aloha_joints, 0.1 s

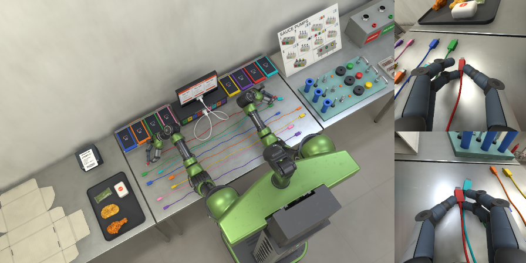R joints -1 24 83 -48 -80 159, 608 -407 778, -31 -80 -52, -94 19 28, 11, tips 0 -15 146, 12 18 146, -12 10 144. L joints 1 33 70 -51 -84 166, 620 413 779, -46 73 -51, 89 33 -32, 9, tips 0 13 146, 12 -18 147, -12 -7 142. Torso joints 434. Base. Camera -217 350 2608, 42 -13 -90, -47 -88 -10
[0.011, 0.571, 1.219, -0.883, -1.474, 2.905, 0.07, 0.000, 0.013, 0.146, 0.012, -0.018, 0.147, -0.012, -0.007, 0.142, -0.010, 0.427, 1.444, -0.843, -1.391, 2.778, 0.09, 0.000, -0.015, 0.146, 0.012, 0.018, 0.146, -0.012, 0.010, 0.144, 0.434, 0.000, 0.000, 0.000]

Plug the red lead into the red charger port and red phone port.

[0.010, 0.571, 1.219, -0.883, -1.474, 2.905, 0.00, 0.000, 0.001, 0.141, 0.012, -0.018, 0.147, -0.012, 0.020, 0.124, -0.009, 0.425, 1.443, -0.841, -1.390, 2.780, 0.00, 0.000, 0.000, 0.140, 0.012, 0.017, 0.146, -0.012, -0.018, 0.126, 0.433, 0.000, 0.000, 0.000]
